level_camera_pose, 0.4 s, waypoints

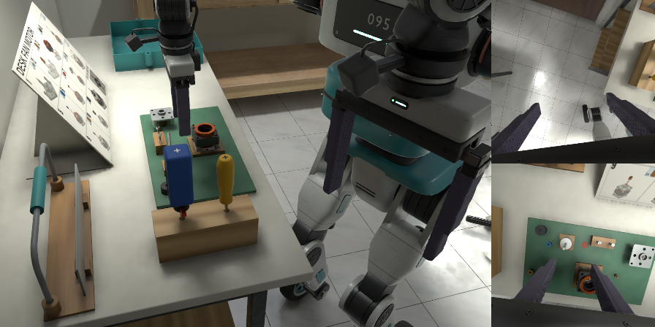R -127 525 839, 0 100 0, -28 0 96, 68. L 165 351 373, 0 100 0, -66 0 75, 128. Base. Camera 652, 2 61 79, 100 -3 0
R468631460500600500472500596068 L541588343500600500434500575128 B500500500

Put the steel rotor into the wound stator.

R463626451500600500472500596068
